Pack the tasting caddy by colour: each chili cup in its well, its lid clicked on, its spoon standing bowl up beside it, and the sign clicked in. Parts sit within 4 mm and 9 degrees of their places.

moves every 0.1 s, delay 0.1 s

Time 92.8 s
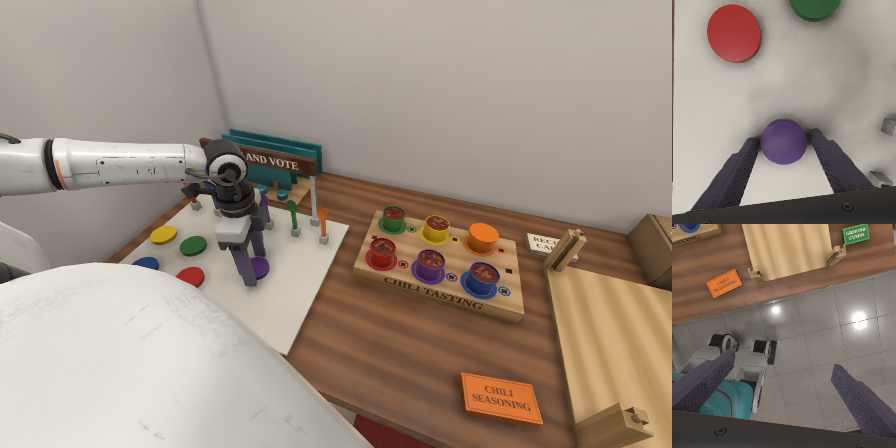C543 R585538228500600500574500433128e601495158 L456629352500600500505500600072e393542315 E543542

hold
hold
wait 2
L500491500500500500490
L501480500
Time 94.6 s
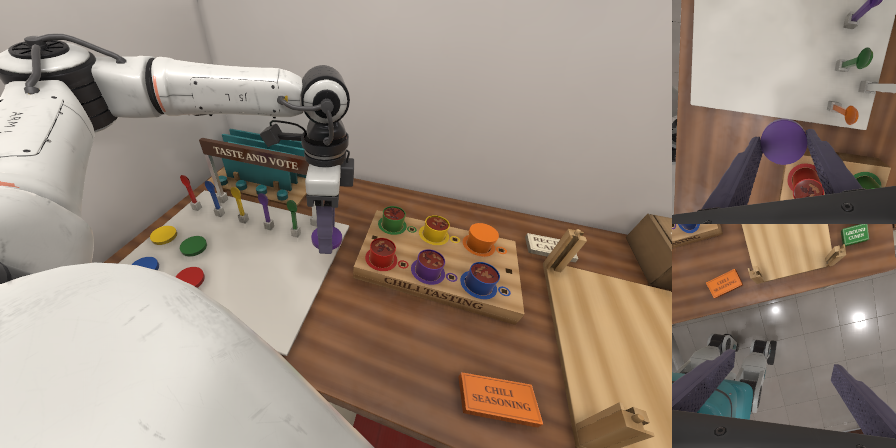C543 R585538228500600500574500433128e601495158 L499602349499600500505500600059e426527337 E543542

L553500496
L552500496
L552501496
L552503497
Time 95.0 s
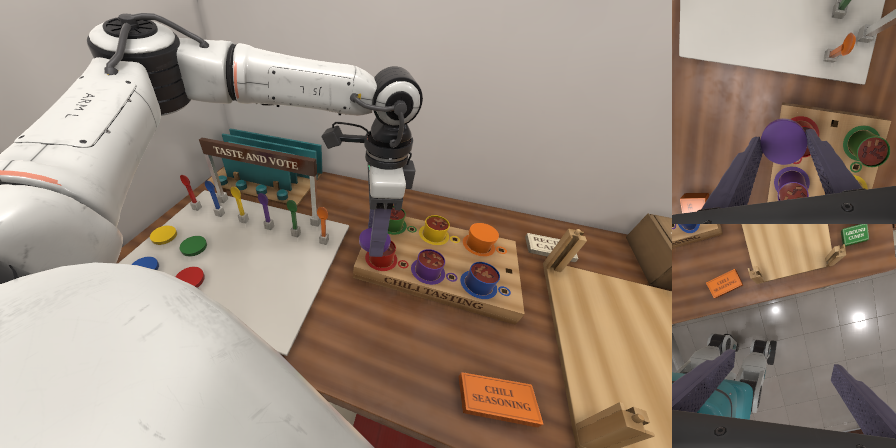C543 R585538228500600500574500433128e601495158 L522602347499600500505500600059e448524341 E543542

L551506497
L547509497
L532513498
L516514499e516503496
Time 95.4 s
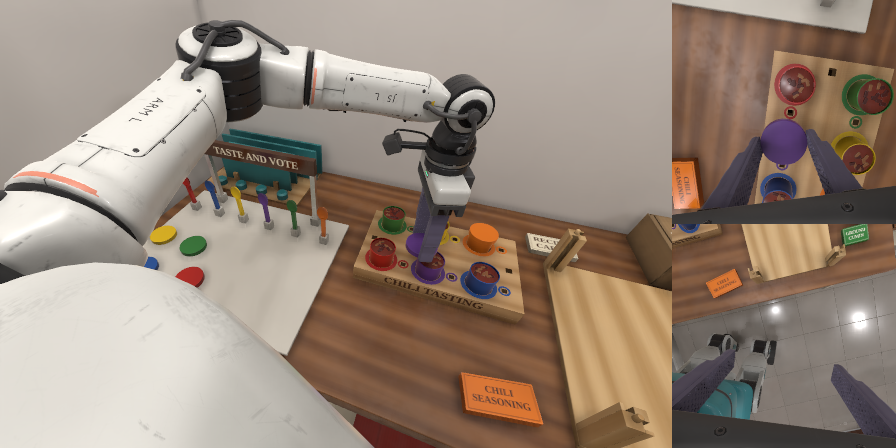C543 R585538228500600500574500433128e601495158 L544604346499600499505501600059e470526339 E543542

L505510501e505502499
Le501500500
hold
hold
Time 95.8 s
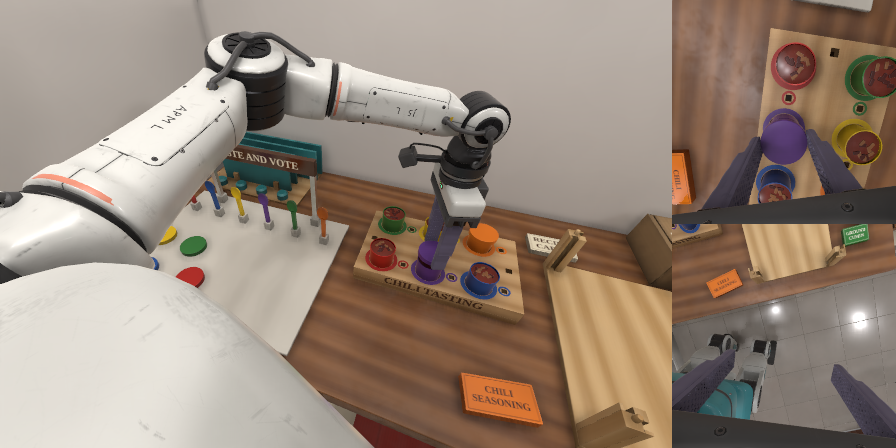C543 R585538228500600500574500433128e601495158 L549609345500600500505500600059e475527338 E543542

L500504500
L500508500
L500509501
L500508501
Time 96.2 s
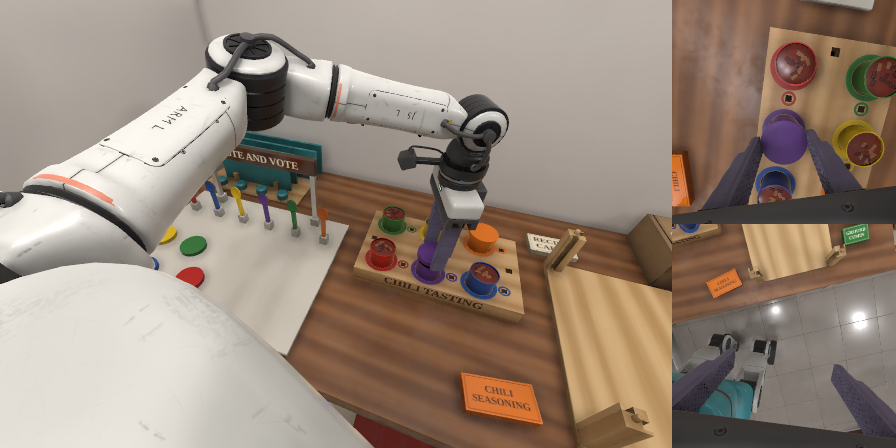C543 R585538228500600500574500433128e601495158 L549610345500600500505500600059e475528338 E543542

L500508500
L500508500
L500507500
L500508500
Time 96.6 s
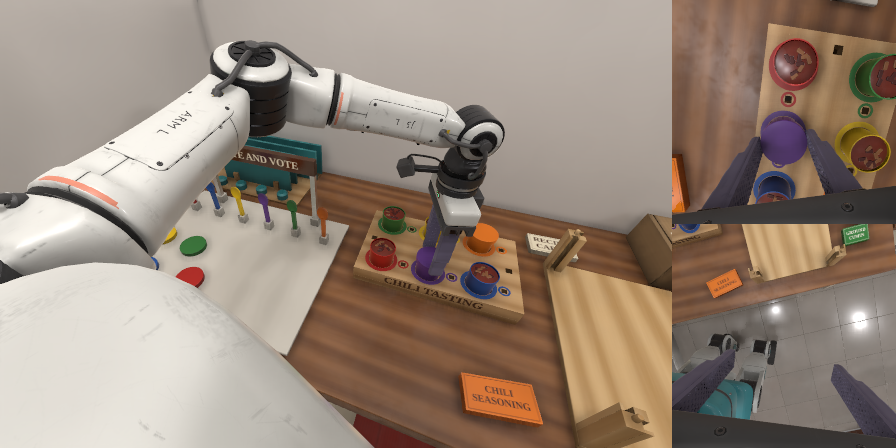C543 R585538228500600500574500433128e601495158 L549614346500600500505500600059e476530338 E543542

L500511500
L499514500
L499515500
L499515500
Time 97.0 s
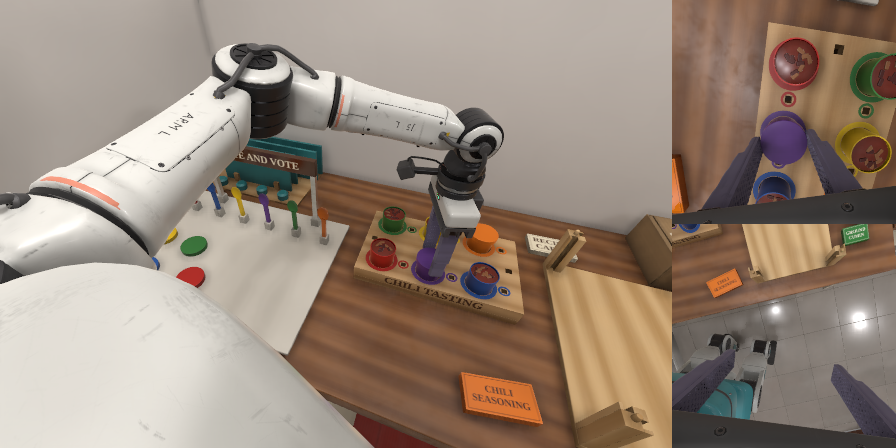C543 R585538228500600500574500433128e601495159 L549614346501600500505500600059e476530339 E543542

L499515500
hold
hold
hold
